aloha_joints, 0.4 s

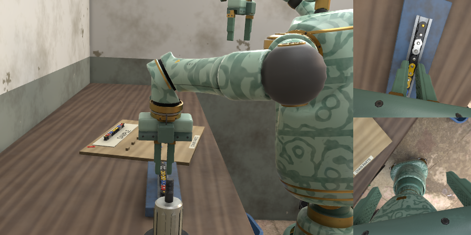R joints 142 33 -94 106 -93 121 -146, 394 -118 1171, 0 0 -100, 0 -100 0, 110. L joints 99 118 -98 137 115 -94 -3, 259 449 897, 6 -8 -100, -76 -65 0, 13. Torso joints 264. Camera -229 1091 1205, 57 -79 -23, -81 -59 5
[1.734, 2.055, -1.710, 2.383, 2.005, -1.638, -0.052, 0.12, 2.476, 0.569, -1.646, 1.854, -1.620, 2.104, -2.555, 1.00, 0.264]

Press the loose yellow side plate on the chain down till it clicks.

[1.677, 2.000, -1.651, 2.401, 2.006, -1.726, 0.065, 0.12, 2.476, 0.569, -1.646, 1.854, -1.620, 2.103, -2.554, 1.00, 0.265]
